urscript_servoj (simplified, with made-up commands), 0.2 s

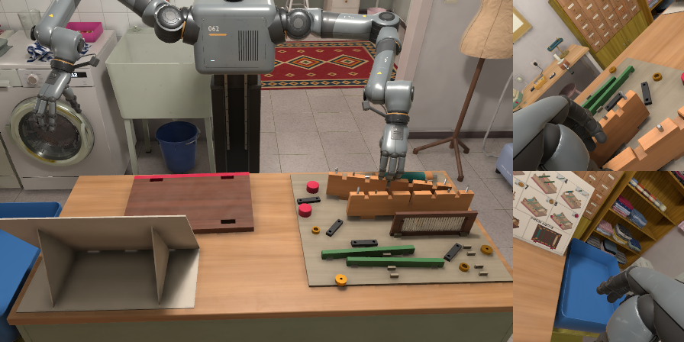R joints 51 135 -73 114 -79 33 -154, 425 -509 225, 0 0 -100, 91 -42 0, 96, tips 17 -13 122, 29 106 123, 6 107 125, -18 107 121. L joints 25 91 -37 105 79 -40 17, 584 430 132, 0 0 -100, -98 19 0, 32, tips 17 -23 124, 26 -71 125, 6 -71 124, -15 -71 121. Torso joints 708. Base. Camera 1529 21 839, -80 4 -60, 4 100 1
right: servoj([0.8839, 2.3536, -1.2765, 1.9890, -1.3862, 0.5747, -2.6851])
right: rq_move(0)
right: set_thumb([0.017, -0.013, 0.122])
right: set_index([0.029, 0.106, 0.123])
right: set_middle([0.006, 0.107, 0.125])
right: set_ring([-0.018, 0.107, 0.121])
left: servoj([0.4329, 1.5939, -0.6543, 1.8399, 1.3734, -0.6939, 0.2889])
left: rq_move(171)
left: set_thumb([0.017, -0.023, 0.124])
left: set_index([0.026, -0.071, 0.125])
left: set_middle([0.006, -0.071, 0.124])
left: set_ring([-0.015, -0.071, 0.121])
set_torso([0.708])
set_base([0.000, 0.000, 0.0000])

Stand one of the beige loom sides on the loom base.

right: servoj([0.8833, 2.3531, -1.2750, 1.9893, -1.3877, 0.5757, -2.6830])
left: servoj([0.4342, 1.5909, -0.6563, 1.8378, 1.3677, -0.6958, 0.2906])
left: set_index([0.026, -0.070, 0.125])
left: set_ring([-0.015, -0.070, 0.121])
